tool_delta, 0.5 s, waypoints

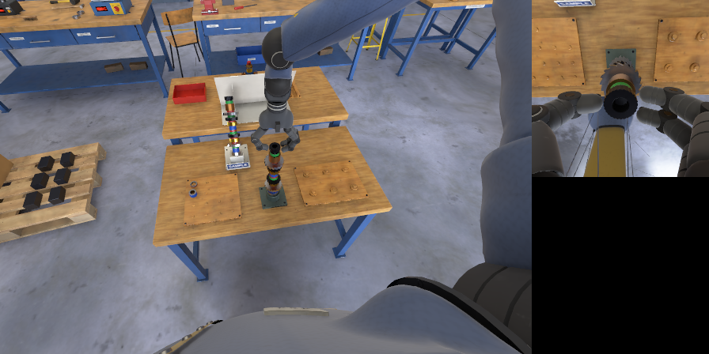R 31 604 594, -1 100 0, 100 1 8, 43, tips 0 -33 158, 15 32 160, -15 32 160. Base. Head -11 52. Camera 930, 0 79 61, 100 0 0

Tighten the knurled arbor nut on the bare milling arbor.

R498500500500500388496t500503500i500499500m500498499 B500500500
